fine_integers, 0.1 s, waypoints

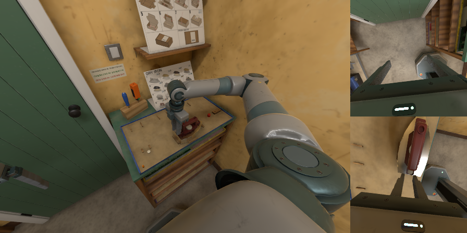R 462 -287 101, 0 0 -100, -100 -3 0, 29. L 497 344 142, 0 0 -100, 0 -100 0, 128. Base. Head -34 44. Camera 124 -47 620, 59 -40 -70, -56 -83 0
46199,-28685,10143,22492,-21879,12,2900,49729,34368,14198,-31414,-2,58,12800,0,0,0,-5971,7737

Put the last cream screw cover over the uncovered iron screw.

47124,-17514,8517,24980,-19027,21,2900,49638,34502,14214,-31422,-7,22,12800,-70,9,-1,-5831,7774
